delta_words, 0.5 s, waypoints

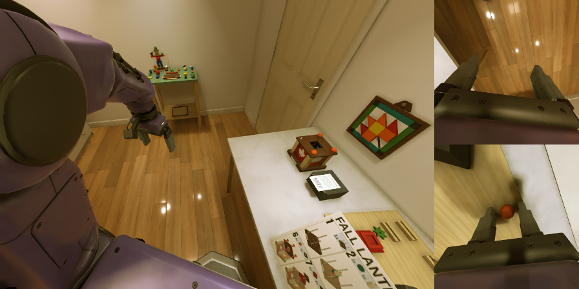R 538 687 -64, 0 100 0, -98 0 21, 42. L -210 385 354, 0 100 0, -95 0 30, 94. Base. Camera 714, 0 74 68, 100 0 0

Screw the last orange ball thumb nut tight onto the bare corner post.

R left 1 down 3 tipaway 0 L left 1 B500500500
